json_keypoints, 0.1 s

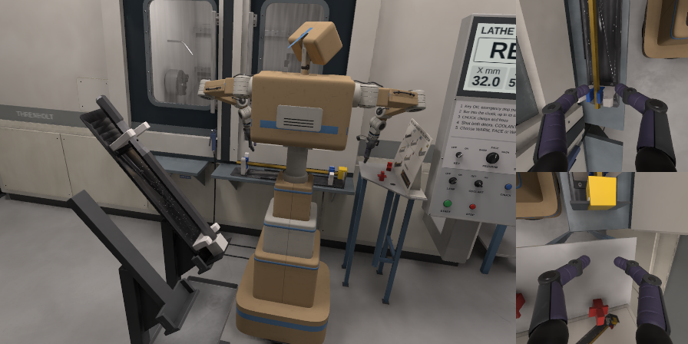R 402 -378 858, 25 10 -96, 97 -9 24, 36, tips 0 -26 146, 0 26 146. L 369 287 873, 31 -17 -94, -95 0 -31, 39, tips 0 28 146, 0 -27 147. Base. Camera -1488 -84 1525, 90 16 -40, 20 -98 4
{"right": {"points": [371.9, -389.4, 974.1, 374.7, -375.3, 851.7, 428.9, -380.4, 865.2], "thumb": [0.0, -26.4, 145.9], "index": [0.0, 26.2, 146.4]}, "left": {"points": [331.7, 308.3, 985.1, 340.9, 287.3, 863.7, 396.5, 287.4, 882.1], "thumb": [0.0, 27.9, 145.5], "index": [0.0, -27.2, 146.8]}, "base": [0.0, 0.0, 0.000]}

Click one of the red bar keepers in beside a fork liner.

{"right": {"points": [384.9, -439.8, 993.6, 373.8, -435.2, 871.0, 429.0, -442.8, 878.6], "thumb": [0.0, -26.5, 146.0], "index": [0.0, 26.2, 145.9]}, "left": {"points": [321.0, 317.4, 1003.1, 329.4, 296.4, 881.6, 385.3, 296.4, 899.7], "index": [0.0, -27.1, 146.8]}}
